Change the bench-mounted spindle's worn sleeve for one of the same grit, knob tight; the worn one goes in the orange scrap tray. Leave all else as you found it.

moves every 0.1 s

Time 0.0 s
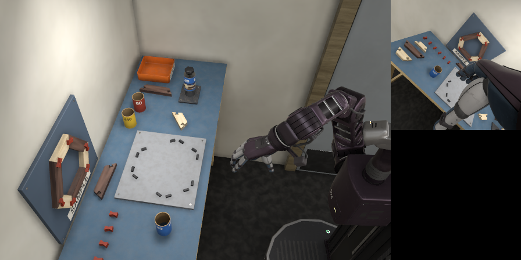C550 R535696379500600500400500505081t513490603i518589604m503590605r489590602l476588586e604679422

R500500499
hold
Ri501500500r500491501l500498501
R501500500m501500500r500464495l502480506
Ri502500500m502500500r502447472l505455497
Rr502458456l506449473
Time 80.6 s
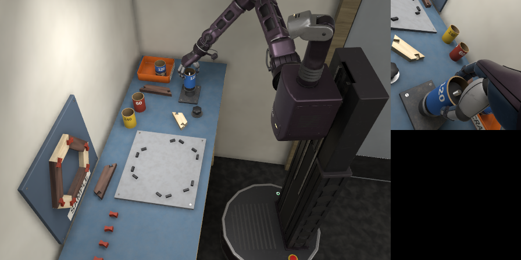C550 R490759545500600500405500469045t513510604i520567605m505568605r491536547l481535542e558667558

R502511498
R501508499
R501505499
hold
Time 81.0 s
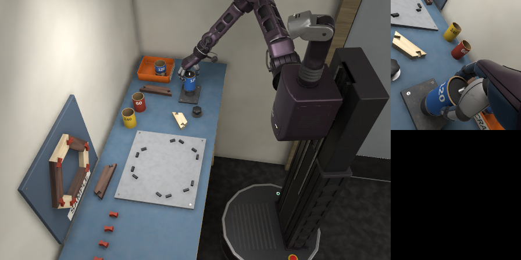C550 R490762545500600500405500469045t513510604i520568605m505568605r491536547l481535542e556670558

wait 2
Rt502512499i500494500m500493499
Rt499500500i500499500m500499500
Rt500498500i500502500m500502500
Rt500496500i500504500m500504500
Rt500491500i500508500m500508500r500500501l500500501
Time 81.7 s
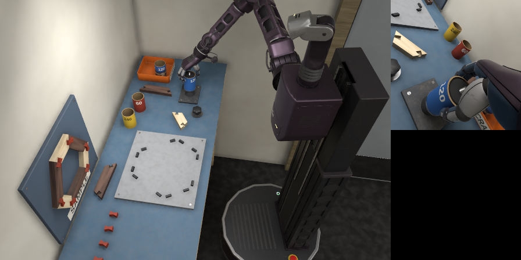C550 R490762545500600500405500469050t512508604i520570605m505571605r491536547l481535542e556670558

Rt500493500i500508500m500508500r500498505l501498504
Rt500497500i500504500m500503500r500499503l500499503
Rr501498504l501498504
R500494499500499500500i500499500r501498503l500500503
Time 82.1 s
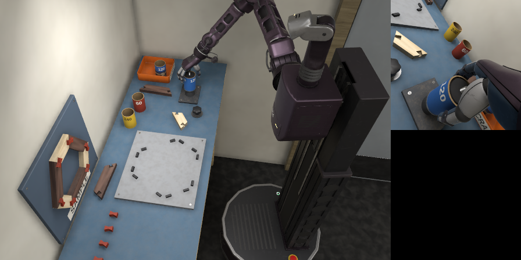C550 R490762545500600500405500469063t512502604i520577605m505577605r491535551l482534546e557670558

R500486499500498500500
R501480498500495500500r500500502l500500501
R501477497500492500500r499501502l501499502
R502481493500490500500
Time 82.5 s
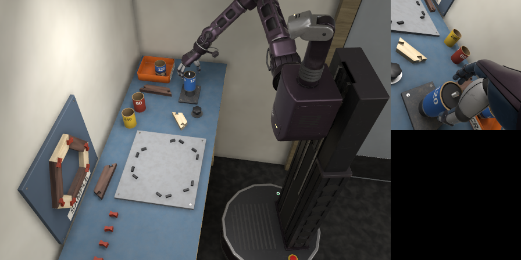C550 R490755545500600500407500463062t512502604i520577605m505577605r492533554l482533549e561667558

R503491486500488500500r500500501l500500501e508506504
R505504477500486500500e502511505
R507515471500486500500e495514505
R509524465500486500500
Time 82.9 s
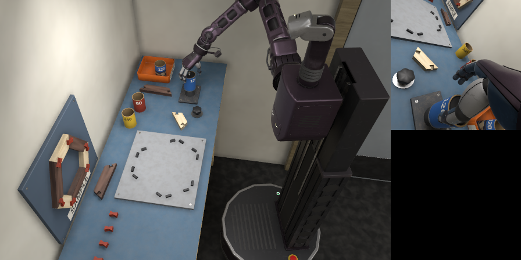C550 R492755536500600500416500445062t512502604i520577605m505577605r492534555l482533550e561670560

R510529460500486500500
R510528460500487500500
R509525465500489500500
R507520472500491500500
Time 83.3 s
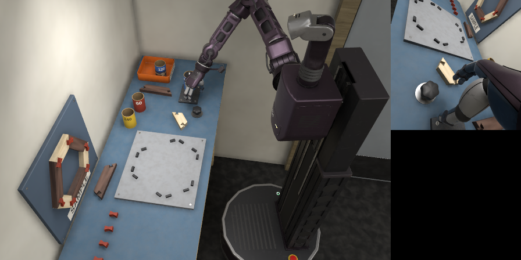C550 R496767520500600500428500430062t512502604i520577605m505577605r492534555l482533550e551675559

R505514480500494500500
R504508487500497500500
R502503494
hold
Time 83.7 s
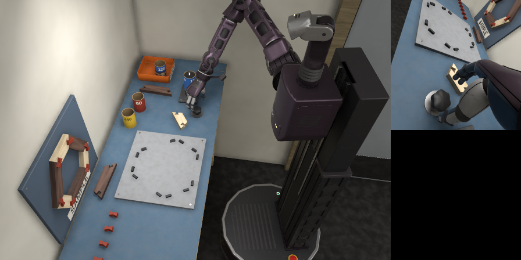C550 R498772515500600500433501426062t512502604i520577605m505577605r492534555l482533550e546676557

hold
R500505500t500506500i500495500m500495500
R500512500
R501517500i500495500m500495500
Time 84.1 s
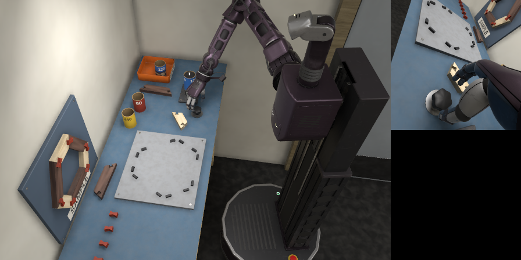C550 R498774515500600500433500426054t512506604i520573605m505573605r492534555l482533550e545678557

R500518499t500506500
R500515499t500501500i499500500m501500500
R501511499i499500500m500499500
R501506499
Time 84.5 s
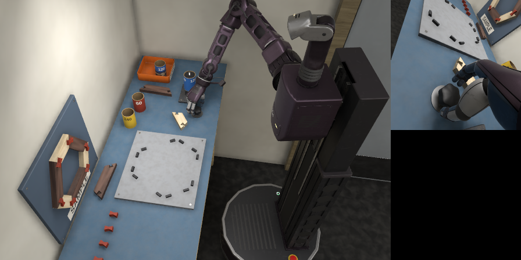C550 R498781515500600500433500426049t512509604i520571605m505571605r492534555l482533550e543683558

Ri500499500
hold
hold
Rt500505500i500495500m500495500
hold
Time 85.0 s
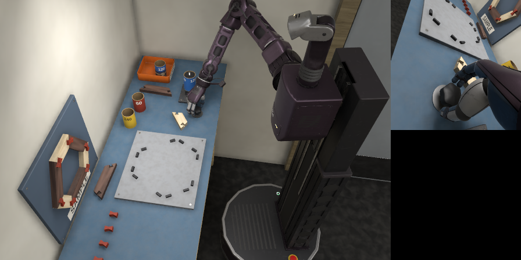C550 R498781515500600500433500426044t512511604i519568605m505568606r492534555l482533550e543684558

Rt500505500i500495500m500495500
Rt500504500i500495500m500495500
Rt500504500i500495500m500495500
Rt500504500i500495500m500495500
Rt500501500i500499500m500499500
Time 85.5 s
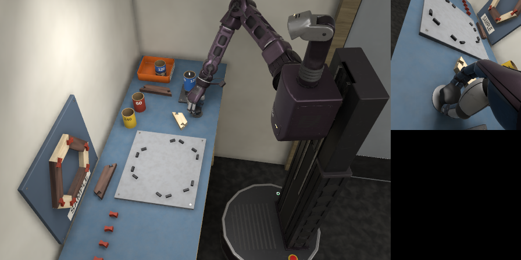C550 R498781515500600500433500426033t513515604i520561605m505561605r492534555l482533549e543684558

Rt501512498i500495499m500495498r500500499l500500499
Rt502523494i499490497m500490496r500500497l500500498
Rt503530490i499486496m500486494l501500498
R500495499500499500500t503528491r500500497l501501498
R500486499500498500500t503529491i498484496m500485495l501501498
R500474500500495500500r500500498l500500498
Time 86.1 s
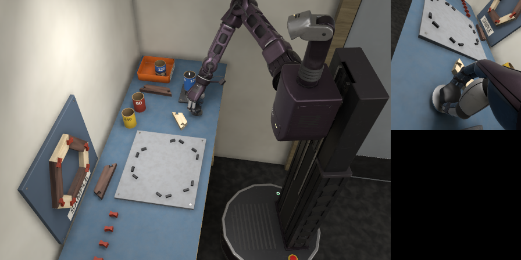C550 R498777515500600500434500425031t513517604i520561605m505561605r492534552l482534546e544682558

R500462501500491500500r500500498l500500498e526488508
R498454507500488500500
R497450514500485500500i498485496r500500498l500500498
R494453523500483500500
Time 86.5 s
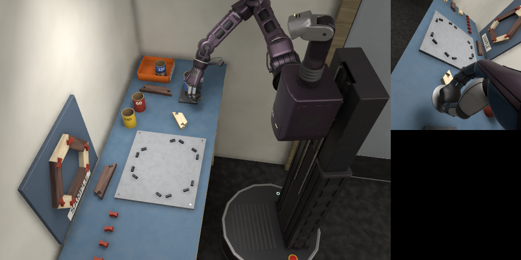C550 R497758520500600500450500413031t513516604i520560605m505560605r492533549l482534544e557679562

R491458532501481500500
R489464539500481499500t502530490r500501499l500501499
R489471542500481499500
R490480539500482500500
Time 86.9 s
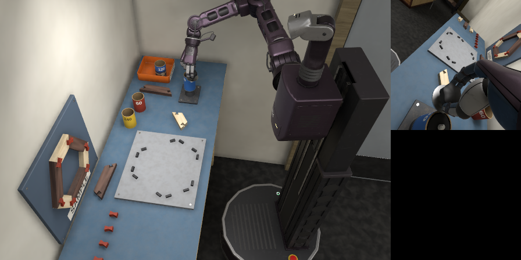C550 R492744537500600500476500403031t512517604i520560605m505561605r492534548l482535543e559682563

R492489532501483500500
R494498522501485500500t503530490r499501499
R496506512500487500500
R498509505500485500500
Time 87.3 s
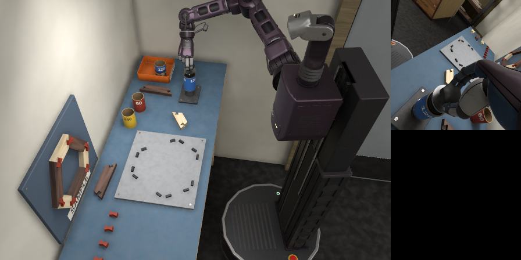C550 R490744545500600499495499400031t512517604i520560605m505561605r491535547l482535543e551681560

R500505501501479500500e474492487
R500500499501481500500e478490487
R500498498501490500500
hold
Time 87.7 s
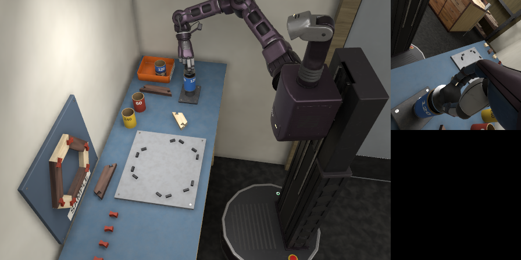C550 R490745545500600500519500402031t512517604i520560605m505561605r491535547l482535543e543678556

R501499499500500500500
hold
hold
R501500499
hold
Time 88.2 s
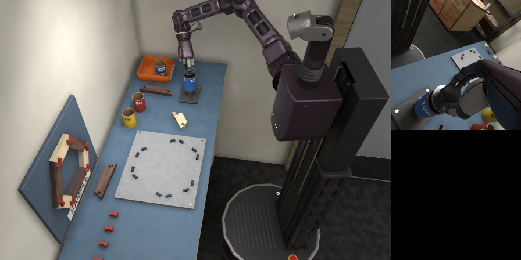C550 R490745546500600500519500402031t512517604i520560605m505561605r491535547l482535543e543678556

R501501499e498497498
R501501499e496496497
R501502499e497498498
R501503498
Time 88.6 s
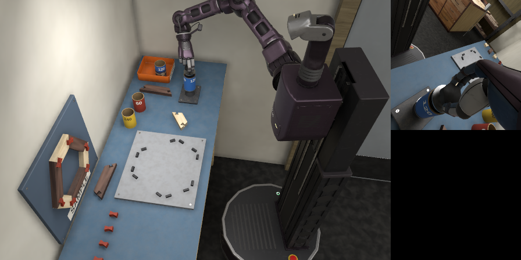C550 R490746546500600500519500402031t512517604i520560605m505561605r491535547l482535543e542677555

R501503499
R501503499
R501504499
R501504499t504530490r500501500
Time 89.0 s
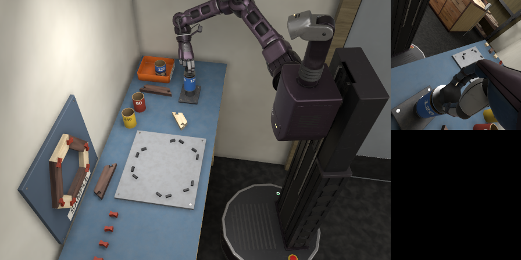C550 R490748546500600500519500402031t512516604i520560605m505561605r491535547l482535543e541677555

R500503499
R501503499
R501503499
R501499499
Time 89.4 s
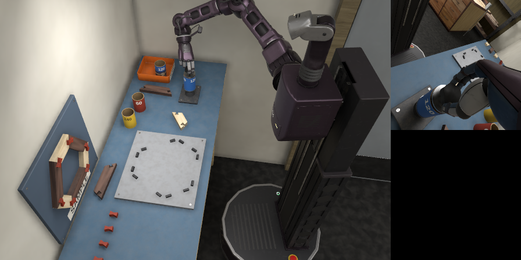C550 R490749546500600500519500402031t513516604i520560605m505561605r491536547l482535543e541678555

hold
hold
hold
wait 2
R501500499500505500500
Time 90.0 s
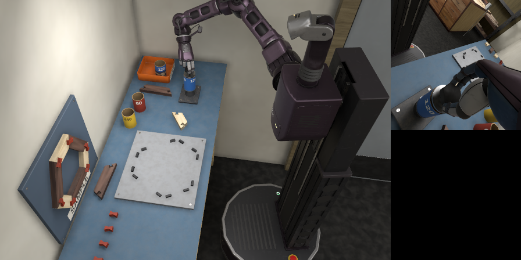C550 R490749546500600500518500402031t513517604i520560605m505561605r491536547l482535543e541678555

R501500499500513500500
R501499499500530500500
R501499500500546500500
R501500500500554501500
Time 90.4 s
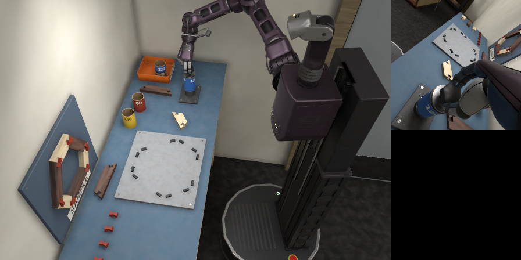C550 R490749546500600500467500405031t512517604i520561605m506561605r491536547l482535543e551677559

R501500499500555501500
R501500499499556500500
R501500499499557500500
R501500500500556500500
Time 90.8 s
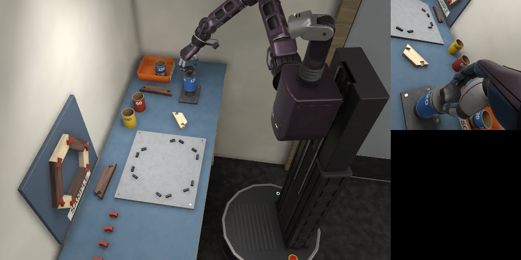C550 R490749546500600499408499461031t512517604i520561605m506561605r491536547l482535543e561664557

R501500500500556499500
R501500500501556499500
R501499500501556500500t505529490e460473458
R501499500501556500500e464485465
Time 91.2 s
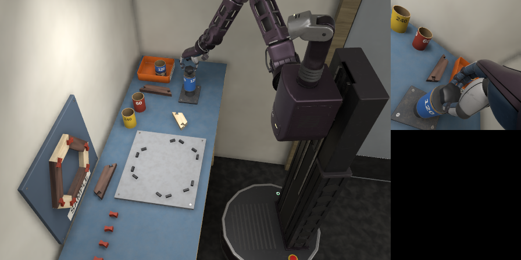C550 R490749546499600499409500542031t513517604i520561605m506561605r491536547l482535543e547648540

R501500500501555500500e470496475
R501500500501555500500e476505487
R501500499500556500500e482516502
R501500499499556499500e486526514
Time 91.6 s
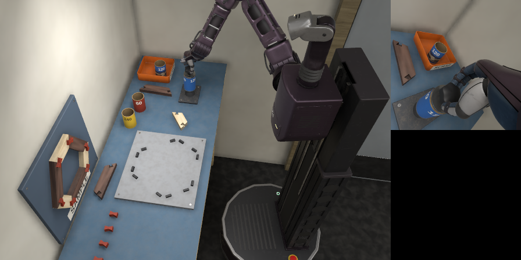C550 R490749546499600500470499595031t514517604i520561605m506560605r491536547l482535543e537650535

R501500499499556499500e484529514
R502500499500556499500
R502500499500551500500
R501500498500533500500
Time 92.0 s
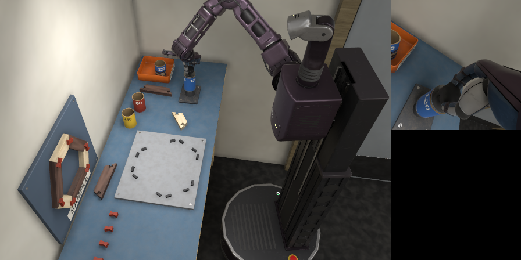C550 R490749546500600500545500589031t515516604i520561605m506560605r491536547l482535543e529659536

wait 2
Rt501530490
Rt500523494i499489498m499490497
Rt500508499i500496499m500496499
R501500499500498500500t500499500i500501500m500501500
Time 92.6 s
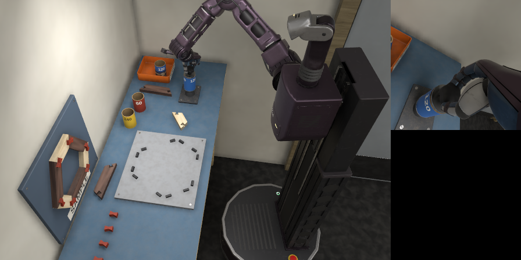C550 R490749546500600500548500587032t515516604i520561605m505560605r491536547l482535543e528660536

R501500499500494500500t500497500i500503500m500503500
R500500499500489500500t500495500i499505500m500505500
R500500500500472500500t498495500i499506500m500506500r500500501l500500501
R501499500500454500500t498498500i500503500m500503500r500498505l500498505e524493517
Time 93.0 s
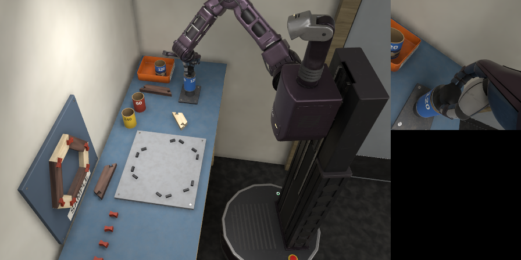C550 R490749546501600500528500596042t515511605i520566605m505566606r491536548l482535543e530659537

R502499499500446501500t498500500r500499504l500499504e535501529
R501499499500444501500t499501500i500499500l500500502
R500499499500444501500t499501500r500500502l501500501
R500499498500445501500l500500501e543505524
